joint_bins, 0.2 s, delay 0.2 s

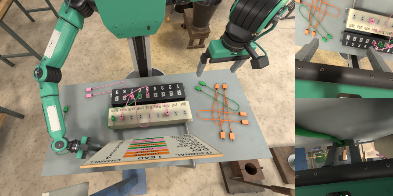R joints 54 39 -71 50 138 -61 81, 717 -269 15, 18 84 -50, -98 21 0, 24. L joints 119 52 -102 105 110 -97 52, 545 277 416, 0 0 -100, 0 -100 0, 110. Torso joints 689. Camera 818 36 818, -44 -2 -90, 9 99 -7

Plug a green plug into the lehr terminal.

142 135 123 139 117 113 137 0 128 128 128 128 128 128 128 255 128
